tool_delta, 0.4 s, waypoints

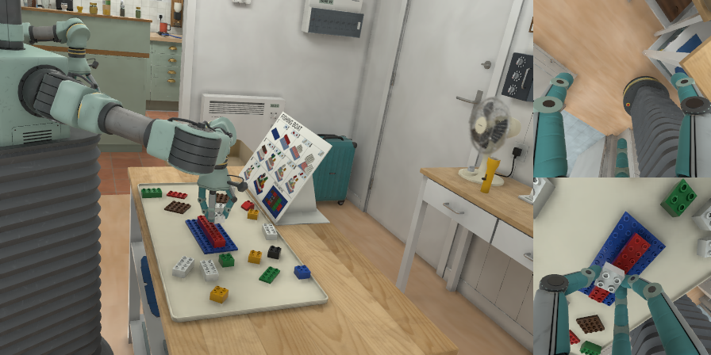R -87 574 1180, -1 100 -1, -86 -1 -51, 18, tips 0 -40 146, 5 1 147, -5 1 147. L -667 418 1756, 0 100 0, 100 0 7, 142, tips 0 82 147, 71 -41 147, -71 -41 147. Base. Camera 648, 4 35 94, 99 -12 0

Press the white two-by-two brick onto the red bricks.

R551517509499500511518t500525492i469484472m532484472 L501499500 B500500500
